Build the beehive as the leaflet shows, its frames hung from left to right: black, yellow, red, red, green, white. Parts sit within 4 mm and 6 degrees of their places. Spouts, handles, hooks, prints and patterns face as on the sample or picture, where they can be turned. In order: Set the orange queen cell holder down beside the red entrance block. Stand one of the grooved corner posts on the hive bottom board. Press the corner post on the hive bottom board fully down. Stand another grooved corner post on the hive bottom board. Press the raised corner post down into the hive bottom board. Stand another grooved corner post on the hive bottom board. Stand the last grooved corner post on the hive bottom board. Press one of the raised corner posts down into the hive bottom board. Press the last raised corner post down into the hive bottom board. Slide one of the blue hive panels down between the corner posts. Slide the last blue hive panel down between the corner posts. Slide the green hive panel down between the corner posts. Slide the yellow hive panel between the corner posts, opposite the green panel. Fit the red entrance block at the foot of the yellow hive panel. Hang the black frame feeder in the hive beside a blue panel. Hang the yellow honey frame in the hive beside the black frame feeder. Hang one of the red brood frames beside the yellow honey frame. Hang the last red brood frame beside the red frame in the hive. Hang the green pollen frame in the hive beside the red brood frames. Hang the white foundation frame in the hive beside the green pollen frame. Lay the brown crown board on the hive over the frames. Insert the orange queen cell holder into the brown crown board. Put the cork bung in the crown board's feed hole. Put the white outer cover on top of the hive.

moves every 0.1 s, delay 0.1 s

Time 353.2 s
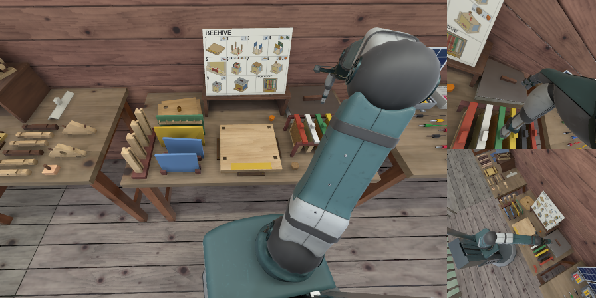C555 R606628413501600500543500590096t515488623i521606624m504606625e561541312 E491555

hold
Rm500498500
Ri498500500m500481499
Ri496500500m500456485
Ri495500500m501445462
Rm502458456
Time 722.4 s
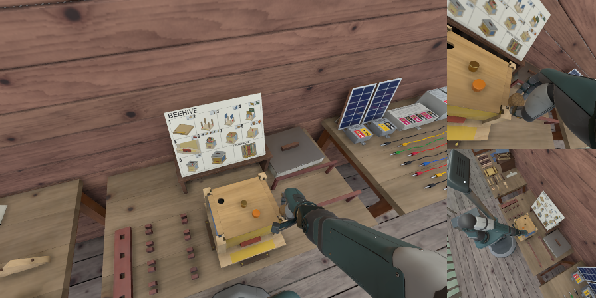C552 R553656311501600500508500600027t516526624i522569626m504566625e550533229 E570553

R472499507500493501500
R472500506500493500500
R472500506500493500500
R473500506500494501500
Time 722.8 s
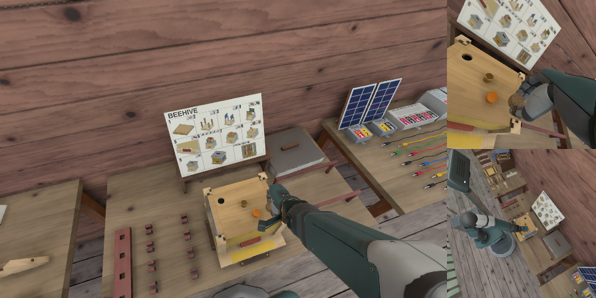C552 R542656313501600500498500600027t516526624i522569626m504566625e547533231 E570553

R472500507500494501500
R472500506500493500500
R473500506501493500500
R473500506501494500500
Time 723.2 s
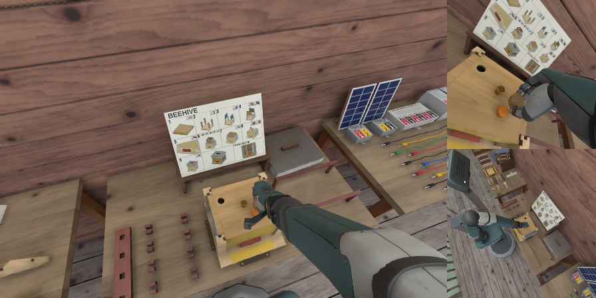C552 R532656316501600500488500599027t516526624i522569626m504566625e544534233 E570553

R473500506500494501500
R472500507500494500500
R472500506500494500500
R473500506500494500500
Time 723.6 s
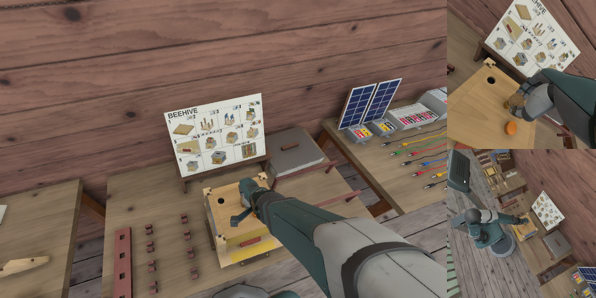C552 R521656319501600500480500598027t516526624i522569626m504566625e541535236 E570553

R473500506500495500500
R473500506500495501500
R475502505500495500500
R477506505500495500500
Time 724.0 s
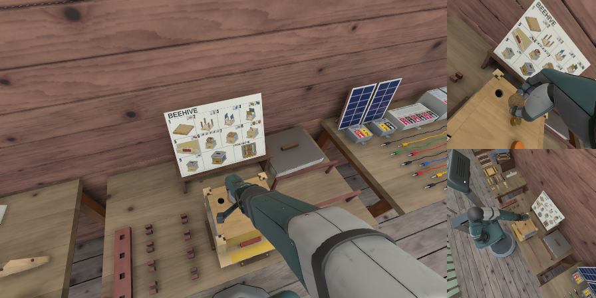C552 R510656322500600500472500596027t516526624i522569626m504566625e538537239 E570553

R478507505500496500500
R479507504500496501500
R487508502
R495510500
